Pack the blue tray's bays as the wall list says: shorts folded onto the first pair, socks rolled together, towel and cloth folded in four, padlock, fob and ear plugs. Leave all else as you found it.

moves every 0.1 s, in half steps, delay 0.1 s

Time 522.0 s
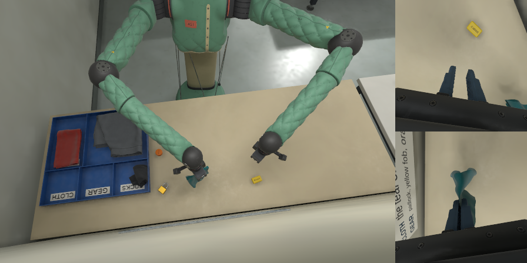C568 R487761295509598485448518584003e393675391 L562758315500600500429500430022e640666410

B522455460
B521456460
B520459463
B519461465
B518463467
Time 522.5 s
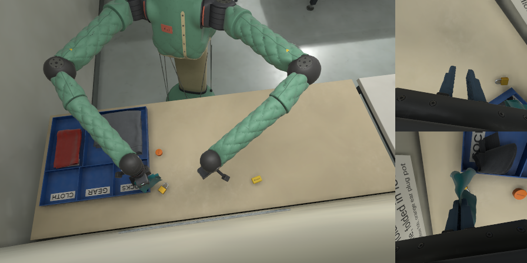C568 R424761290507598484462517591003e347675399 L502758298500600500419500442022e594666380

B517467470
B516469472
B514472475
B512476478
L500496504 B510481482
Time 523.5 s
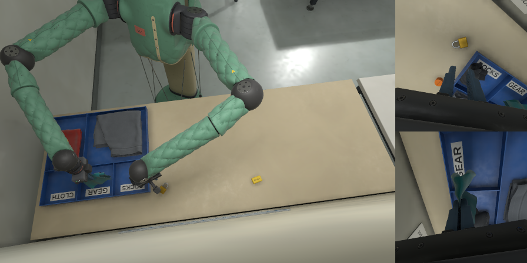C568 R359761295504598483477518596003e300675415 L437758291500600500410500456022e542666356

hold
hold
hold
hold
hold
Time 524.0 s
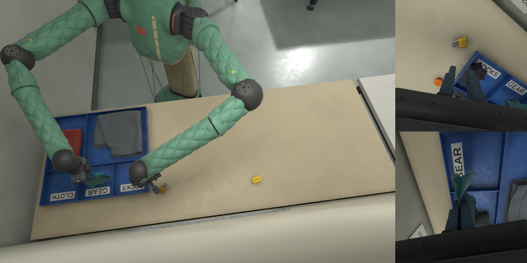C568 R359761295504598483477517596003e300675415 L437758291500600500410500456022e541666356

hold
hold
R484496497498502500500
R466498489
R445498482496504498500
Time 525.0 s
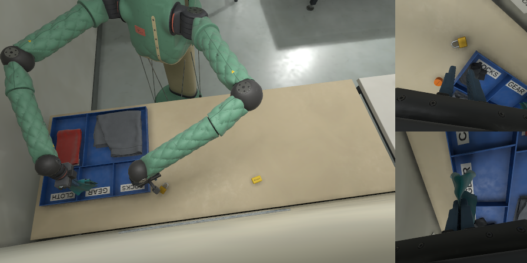C568 R341761287504597478482523596003e297680417 L437758291500600500410500456022e541666356

R433502472494506498500
R431504472494506498500
R435506472492506500500
R435506472492506500500
R437506472492506498500
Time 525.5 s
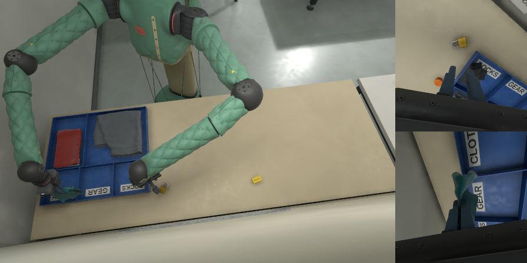C568 R323763278504596472487528595003e296685417 L437758291500600500410500456022e541666356

R439510472490504498500
R441520474490502500500
R441526474490500500500
R447528478490500500500
R457528482490500500500
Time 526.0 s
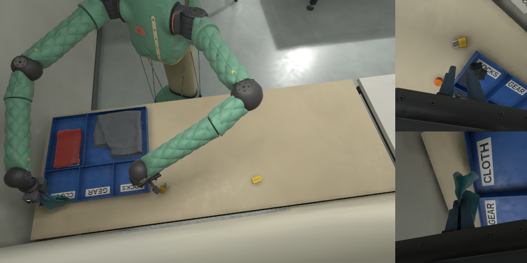C568 R306769270504593465490536593003e298693416 L437758291500600500410500456022e541666356

R468520487492500500500
R478512493
R488502498
hold
hold
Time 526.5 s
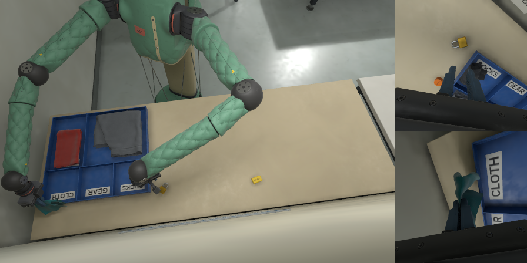C568 R298774265504592460490540591003e300699414 L437758291500600500410500456022e541666356

hold
hold
hold
hold
R498494504
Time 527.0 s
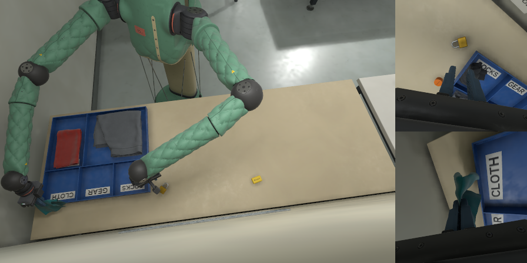C568 R298774265504592460490540591003e300699414 L437758291500600500410500456022e541666356

hold
hold
hold
R498504500498500500500
R496514496496500498500
R494524494494500498500
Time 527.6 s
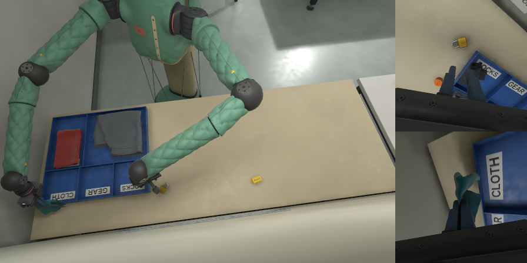C568 R297775265504591460490541591003e300700414 L437758291500600500410500456022e541666356

R492528496492500500500
R494526506492502500500
R495522516494502500500
R495516526494500500500e500522504
R495516536494500498500e487518514
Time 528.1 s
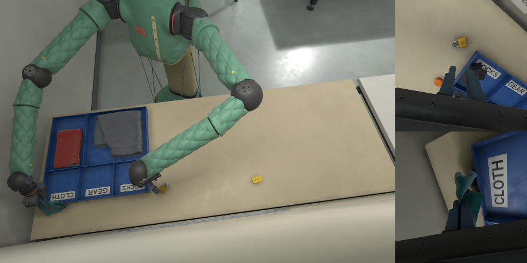C568 R296783264504589455491545589003e299705415 L437758291500600500410500456022e541666356

R496512542494500498500e479516521
R494518546494500498500e477518521
R496516544494500498500e479520523
R496518542494500500500e483524517
R497518538494500500500e487524516
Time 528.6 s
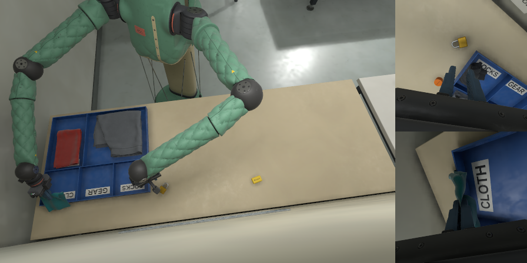C568 R294789275505586450492551586003e286703426 L437758291500600500410500456022e541666356

R497522536496498498500e492526510
R495522534496498498500e494526508
R497522534496500498500e494526510
R497520534496500500500e494526510
R497522536496500500500
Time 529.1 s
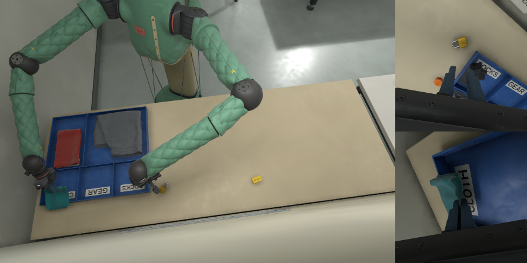C568 R293795284506584446491554584003e279704434 L437758291500600500410500456022e541666356

R495522536
R495520534498500498500
R497520534
R497520536498500500500
R499516532498500500500
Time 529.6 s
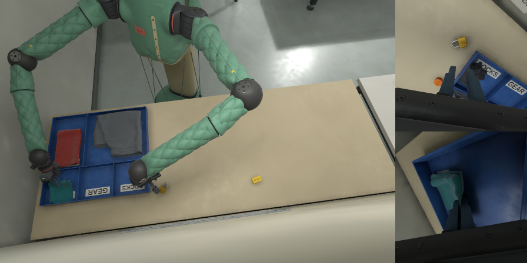C568 R292802293506583444492556582003e273706441 L437758291500600500410500456022e541666356

R497514528498500500500
R499510522
R501506516
R500502510
hold
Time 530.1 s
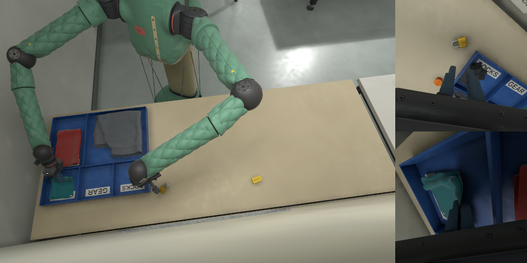C568 R292806299506582443492557582003e270707445 L437758291500600500410500456022e541666356

hold
R500494506498500500519
R500490508
hold
hold
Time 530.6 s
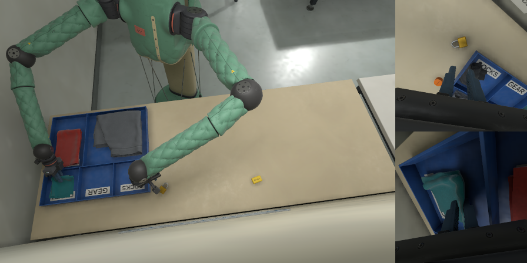C568 R292806300506582443492558581021e269706446 L437758291500600500410500456022e541666356

hold
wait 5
R502496502
hold
hold
hold
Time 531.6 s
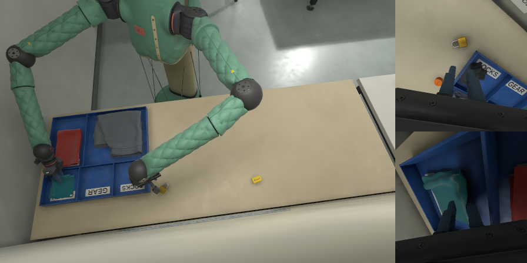C568 R292806300506582443492558581022e269706446 L437758291500600500410500456022e541666356

R501490516504500502500
R499484528510500502500
R499472530514500501500
R499462526516500501500
R499454518516500501500
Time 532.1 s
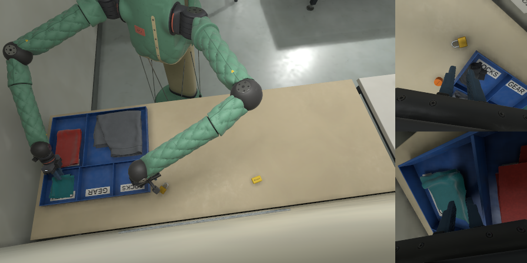C568 R291802305505586449491551585022e268703448 L437758291500600500410500456022e541666356

R500448512516500501500e515474477
R502446508516498503500e519476471
R502444506516496505500
R502448508516494505500
R504446506514492505500
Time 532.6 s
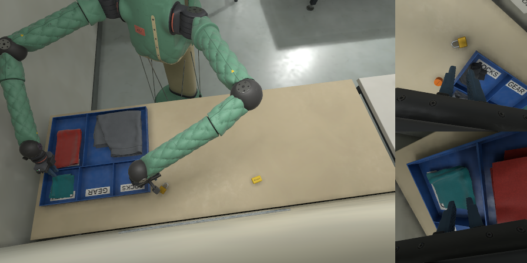C568 R291789307503593463488537592022e268693446 L437758291500600500410500456022e541666356

R506448508514492507500
R508446508516492507500
R512448508516492507500
R512448506514492507500
R512454506514492507500
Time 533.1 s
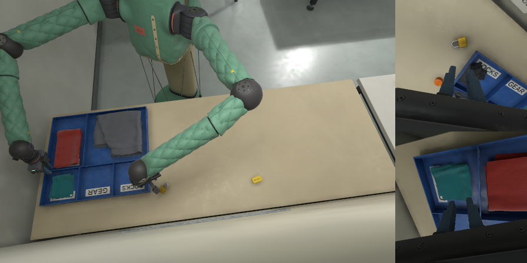C568 R294775308500597476478523595022e271685443 L437758291500600500410500456022e541666356

R510458508512492506500e529486465
R510468508510494504500
R506478506506498504500
R502488504
hold
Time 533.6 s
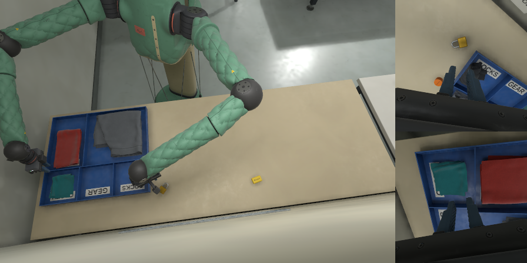C568 R296767309496599485473513595022e274678439 L437758291500600500410500456022e541666356

hold
hold
hold
R498498502500498500500
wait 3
R500496508500500500540 L500500502500506500540
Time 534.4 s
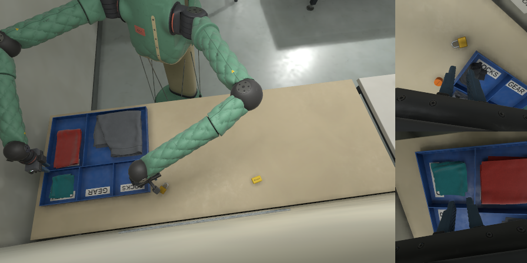C568 R296767309496599485472513595022e275678439 L437758291500600500410500456022e541666356

R500494512500498500540 L500506500500514500500
R501490518500498500540 L502512498500522500500
R503488524500496500540 L502516496500528500500
R505488528500496500540 L502520496500530500500
R507486532500496500536 L502522496500532500500
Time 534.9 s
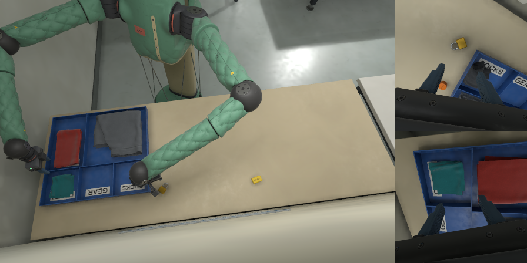C568 R296766312496599485470513595074e273677442 L437761290500600500405500470062e541668355

R507486538500496502500 L504526496500532500500
R509486540500496502500 L504526496498530500500
R510486544502496500500 L504530498498530500500e476524487
R510484548502496500500e493496514 L504532498500530500500e476522487
R514484550500496500500e491492516 L502532498500530500500
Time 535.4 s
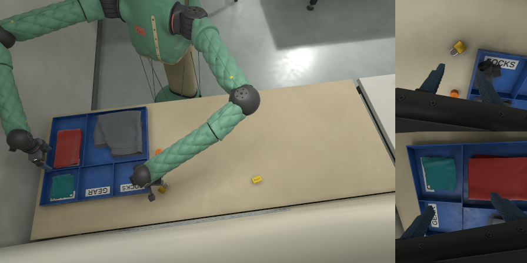C568 R299763322496599485466512593110e268674450 L438769288500600500400500500062e540673354

R514484552500496500500 L502532498500530500500
R514486556500496500500 L502536498500532500500
R514484556500496500500 L504538498500530500500
R516484555502496500500 L504536498498530500500
R516484559502496500500 L504540500498530500500
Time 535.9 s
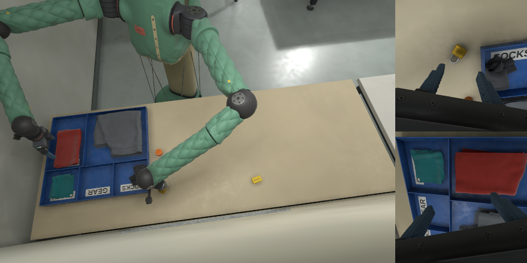C568 R303759336496599485463513592110e262670460 L439780287500600500404500529062e539679353

R516484561500496500500e489496524 L502540500500530500500
R518482561500496500500e489494526 L502540500500530500500
R518482567502496500500e489498526 L504542498500522500500
R521482571502496500500e487496532 L504546500500514500500
R523484571500496500500 L504546500498512500500
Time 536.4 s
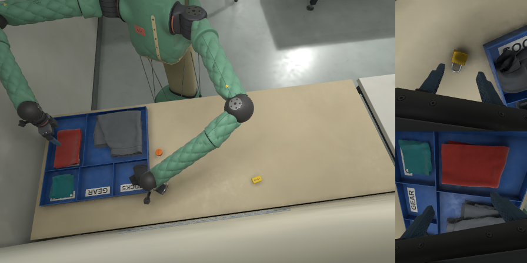C568 R307755353496599485459512590110e257667473 L439792286500600500416500554062e537685352

R520484565500496500500 L502538500498510500500
R516486551 L502530502500506500500
R511492538502498500500 L502520502500504500500
R507494520 L502510500
R504496506 L500502500
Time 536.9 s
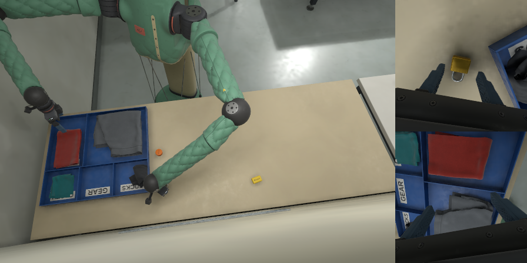C568 R312752368496599485456512589110e253667484 L440802286500600500420500560062e535691351

L500498502
hold
hold
hold
hold
R502496502
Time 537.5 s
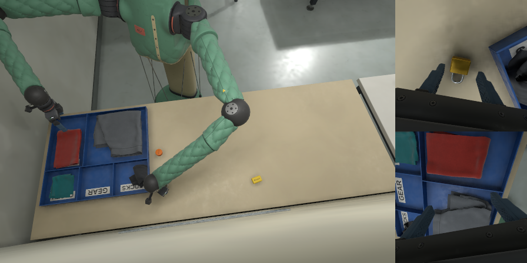C568 R312752369496599486456511589110e253667484 L440803285500600500420500561062e535691351

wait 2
L502510502500498500500e476510493
L504522502
L506526500500498500500
L506526500
L502514502
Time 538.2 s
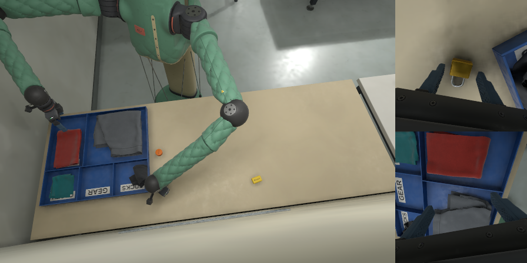C568 R312752369496599486456511589110e253667484 L440808285500600500420500560062e533693350

hold
hold
L502496502500498500493
hold
hold
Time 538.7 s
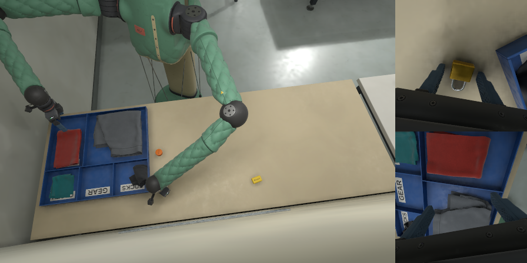C568 R313752369496599486456511589110e253667484 L441810285500600500419500559061e533694350

L502498502500500500493
hold
L500496502500500500493
L500496502
L500496502498500500493
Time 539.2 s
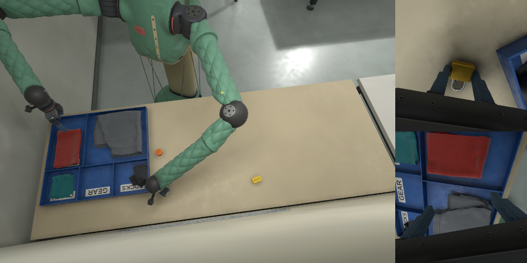C568 R313752369496599486456511589110e253667484 L441810285500600500419500559041e533694350

hold
L502498502
hold
L502498502500500500493
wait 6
L502476502
L500452502
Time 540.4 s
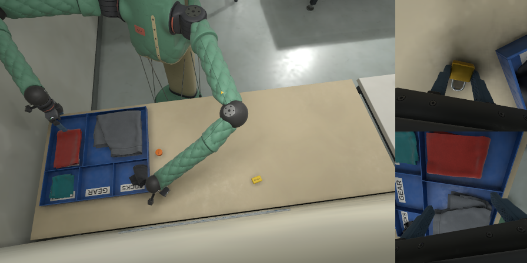C568 R312752369496599486456511589110e253667484 L441810285500600500419500559039e533694350

L498426502500498500500
R502496504 L498414502500494500500e494468498
L494424504500492500500
L488444506500490500500
L472462507500486500500
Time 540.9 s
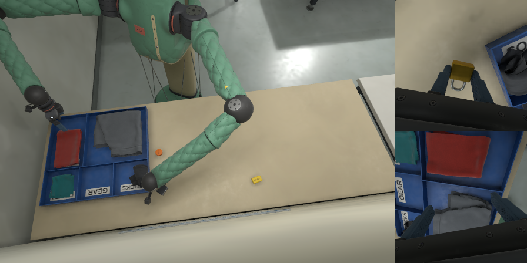C568 R313752369496599486456511589110e253666484 L440792286500600500417500556039e537685352

L452468508500482500500
L432476512500482500500
L416476515500482500500e417498477
L403476518500480500500e407498477
L399480518500480500500e403504480
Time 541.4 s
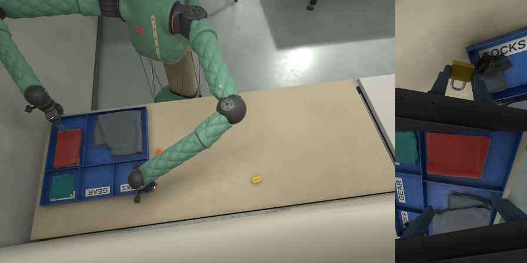C568 R313752369496599486456511589110e253667484 L425785288500600500409500542039e527682349

L399484518500482500500e399506482
L405488517500482500500
L411492517498480502500
L421498517498480502500
L423500519500482500500
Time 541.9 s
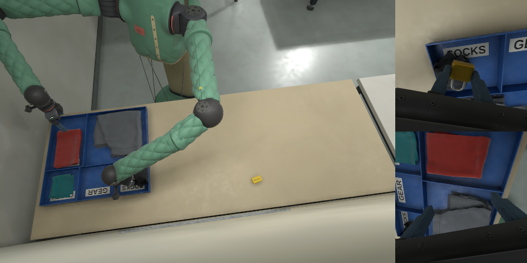C568 R312752369497599486456511589110e253667484 L398782292500600500403500524039e505681345

L425502519500482500500e408520495
L425506521500482502500e408520497
L423508521500482502500
L423512521498482500500
L425514521498482500500
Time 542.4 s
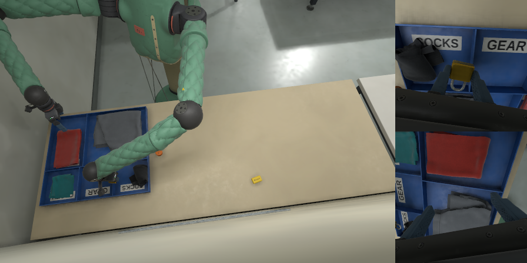C568 R312752369496599486456511589110e253667484 L375784297500600500400500506039e485682344

L431514521500484500500
L443514518500486502500
L458510514498488502500
L472504509498492500500
L488500506500496500500
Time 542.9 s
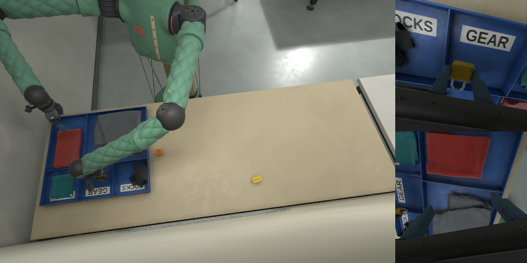C568 R312752369497599486456511589110e253666484 L357789302500600500400500491039e469687346

L496498504
hold
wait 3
L504496502
hold
L504494500
